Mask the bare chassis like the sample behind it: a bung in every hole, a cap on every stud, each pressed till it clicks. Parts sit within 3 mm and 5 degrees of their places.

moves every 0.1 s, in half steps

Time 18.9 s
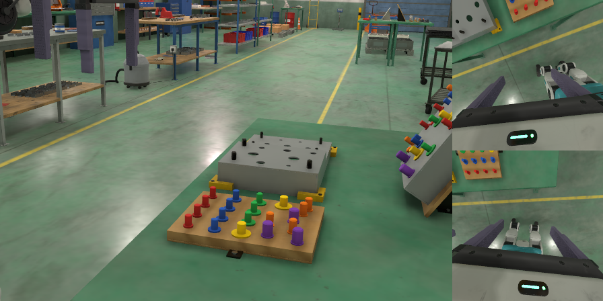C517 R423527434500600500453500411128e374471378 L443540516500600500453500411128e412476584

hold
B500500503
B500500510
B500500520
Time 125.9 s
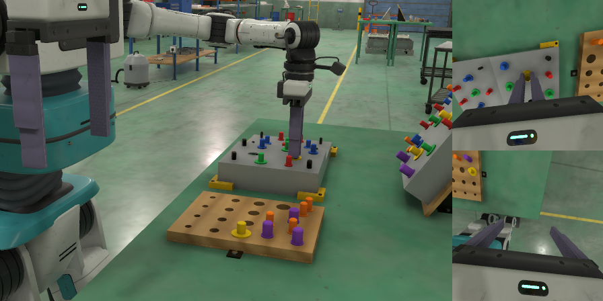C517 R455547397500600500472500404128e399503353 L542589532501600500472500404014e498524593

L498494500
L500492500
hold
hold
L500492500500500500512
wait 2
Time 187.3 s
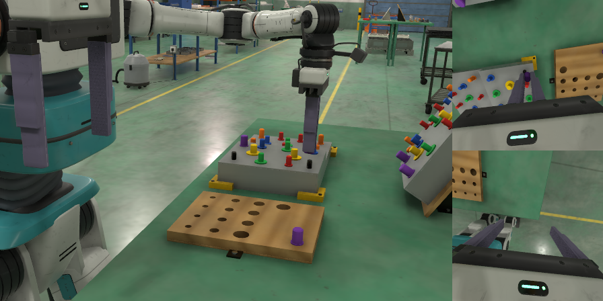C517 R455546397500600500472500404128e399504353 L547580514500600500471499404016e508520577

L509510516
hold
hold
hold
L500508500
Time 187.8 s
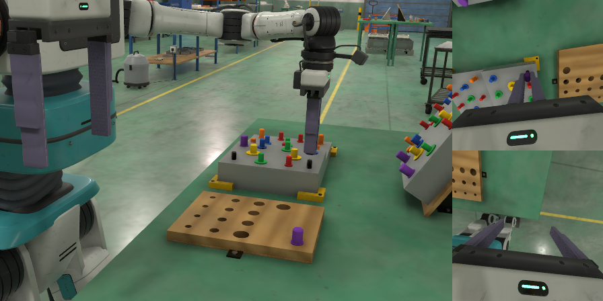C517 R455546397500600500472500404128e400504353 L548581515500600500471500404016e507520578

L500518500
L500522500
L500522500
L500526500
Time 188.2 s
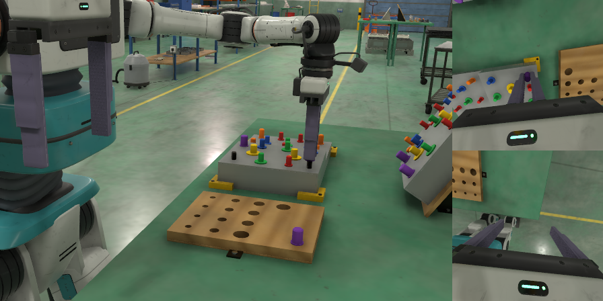C517 R455546397500600500472500404128e400504353 L548585515500600500471500404016e507522578

L500528500
L500536500
L500536500
L500524500
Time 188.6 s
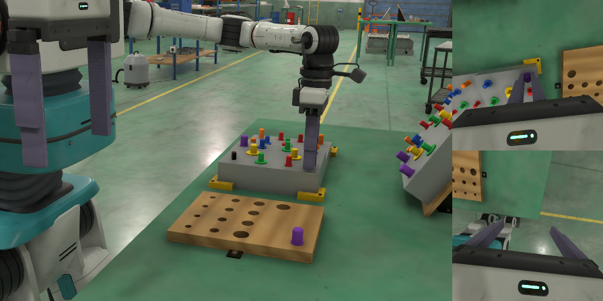C517 R455546397500600500472500404128e400504353 L548589515500600500472500404017e507524578

hold
hold
hold
L500512500
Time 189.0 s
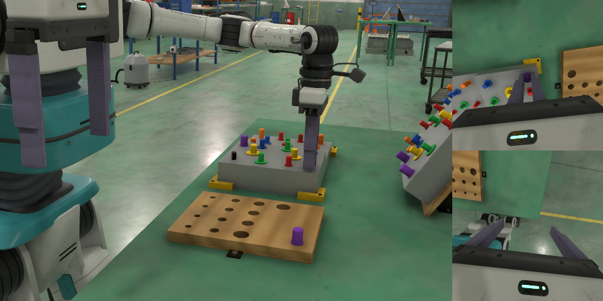C517 R455546397500600500472500404128e399504353 L548589515500600500472500404017e507524578

L500502500500500500512
L500500500
hold
hold
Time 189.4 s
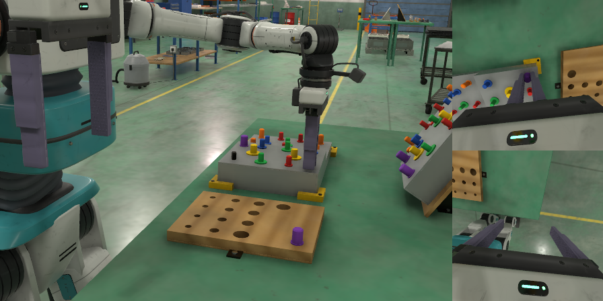C517 R455546397500600500472500404128e400504353 L548589515500600500472500404025e507524578

hold
hold
L500496500
L500482500
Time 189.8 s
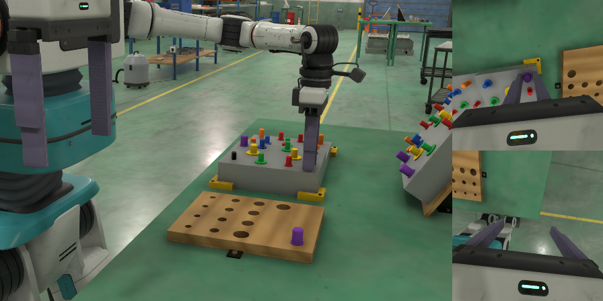C517 R455546397500600500472500404128e400504353 L548589515500600500472500404029e507524578

L500464498
L498444491
L494430480
L490430457
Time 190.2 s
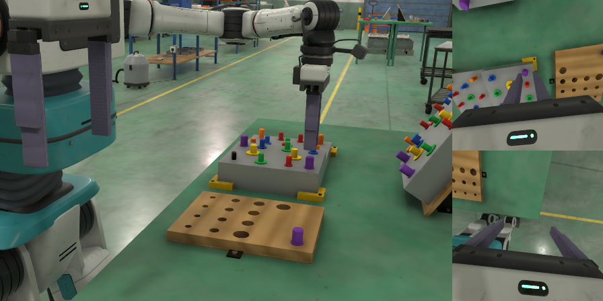C517 R455546397500600500472500404128e400504353 L547576512501600500472500404029e508520577

L485442434
L480464416
L478484408
L478500406
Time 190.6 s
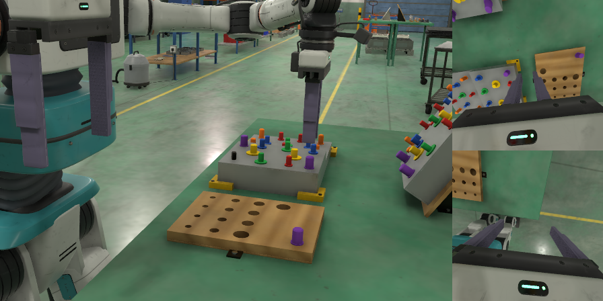C517 R455546397500600500472500404128e400504353 L543569493500600500472500404029e512516563

L478512406
L478520406
L480526408
L479532410
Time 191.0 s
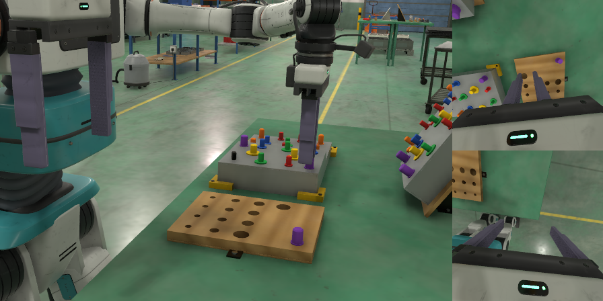C517 R455546397500600500472500404128e400504353 L538574472500600500472500404029e514517545

L479538410
L481542412
L480542416
L482544425
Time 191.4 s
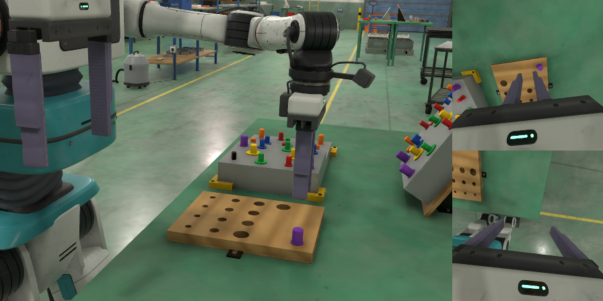C517 R455546397500600500472500404128e400504353 L534583453500600500472500404029e512520527

L486544438
L490536457
L495528476
L500516490
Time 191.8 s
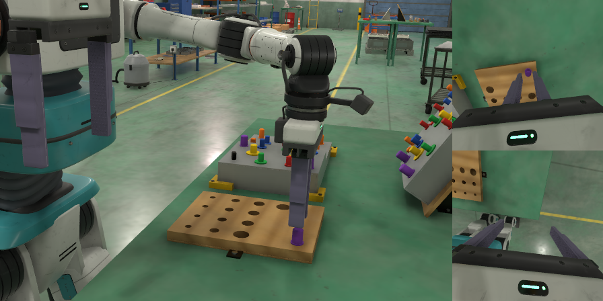C517 R455546397500600500472500404128e400504353 L532590445500600500472500404029e508523517

hold
hold
hold
L500520500
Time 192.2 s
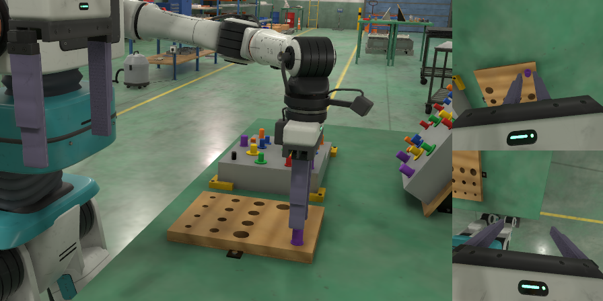C517 R455546397500600500472500404128e400504353 L532591445500600500472500404029e508524516

L500538500
L500536500
L500524500500500500486
L500512500
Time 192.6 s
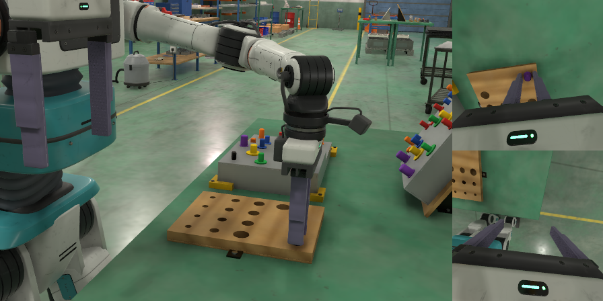C517 R455546397500600500472500404128e400504353 L532598445500600500472500404029e507527516

L500506500
hold
hold
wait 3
L500482500
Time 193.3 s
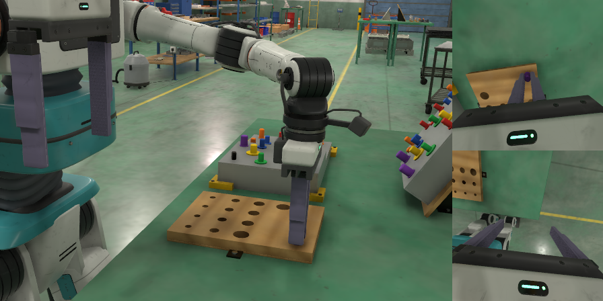C517 R455546397500600500472500404128e400504353 L532598445500600500472500404016e507527516

L497466505
L489460533
L484462560
L478468579
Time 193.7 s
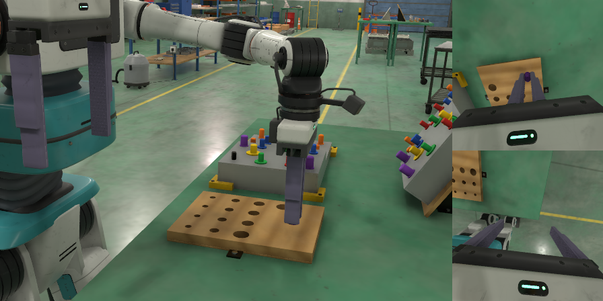C517 R455546397500600500472500404128e399504353 L530590452501600500472500404016e511524525

L474472589
L471474594
L470478596
L472480596
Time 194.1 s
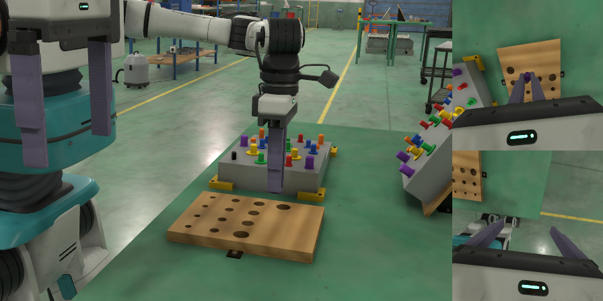C517 R455546397500600500472500404128e399504353 L524585472501600499472500404016e514523547

L473482594
L471484594
L470486596
L470486596
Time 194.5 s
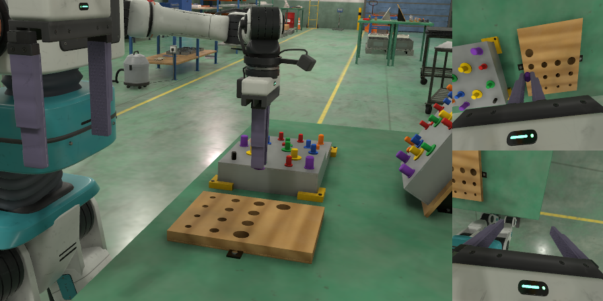C517 R455546397500600500472500404128e399504353 L518581493501600499472500404016e511522568

L470488596
L470492596
L470494596
L474498589
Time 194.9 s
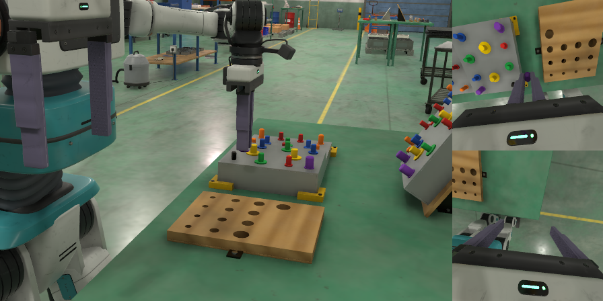C517 R455546397500600500472500404128e399504353 L511579514501600499472499404016e501520589

L477502575
L483508554
L491512535
L496510518
